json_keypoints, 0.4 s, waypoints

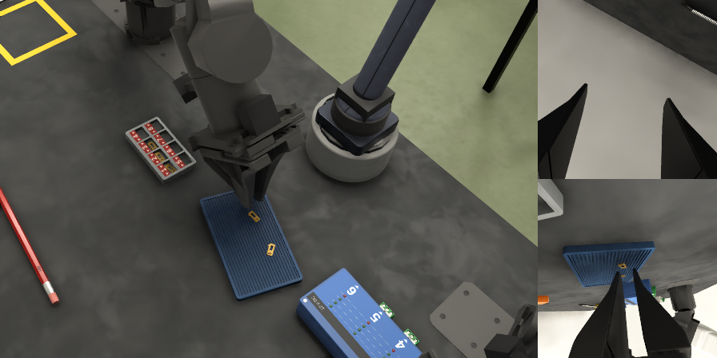R 148 -11 877, 3 66 -75, -100 6 1, 13. L 285 269 997, 84 -31 -44, 17 92 -35, 75. Camera 437 245 1457, -45 -36 -82, -73 67 10
{"right": {"points": [143.5, -90.4, 966.5, 163.8, -11.9, 876.5, 131.3, -10.0, 876.7]}, "left": {"points": [184.3, 307.1, 1049.5, 293.1, 313.2, 980.4, 277.5, 225.4, 1013.3]}}

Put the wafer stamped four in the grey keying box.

{"right": {"points": [144.2, -86.0, 966.3, 165.0, -4.0, 879.7, 132.6, -2.1, 879.8]}, "left": {"points": [184.3, 307.0, 1049.4, 293.1, 313.1, 980.3, 277.4, 225.3, 1013.2]}}
